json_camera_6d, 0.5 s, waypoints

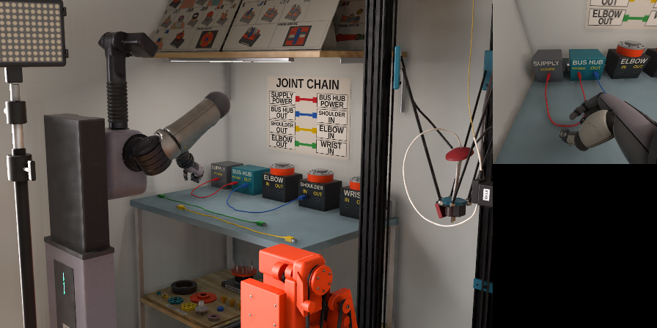R -216 59 2391, -33 62 71, 94 17 30, 11, tips 13 23 104, 13 56 105, 5 37 62, -8 34 55. Base. Camera 1401, 0 -99 -17
{"arm": {"position": [-0.216, 0.059, 2.391], "rotation": [-0.064, -0.770, 0.635, 0.941, 0.165, 0.296], "gripper": 0.011, "thumb": [0.013, 0.023, 0.104], "index": [0.013, 0.056, 0.105], "middle": [0.005, 0.037, 0.062], "ring": [-0.008, 0.034, 0.055]}, "base": [0.000, 0.000, 0.000]}

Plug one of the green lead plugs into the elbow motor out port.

{"arm": {"position": [-0.301, 0.079, 2.357], "rotation": [-0.564, -0.705, 0.431, 0.694, -0.122, 0.709], "gripper": 0.017, "thumb": [0.012, 0.019, 0.105], "index": [0.013, 0.059, 0.105], "middle": [0.005, 0.037, 0.062], "ring": [-0.008, 0.034, 0.056]}, "base": [0.000, 0.000, 0.000]}
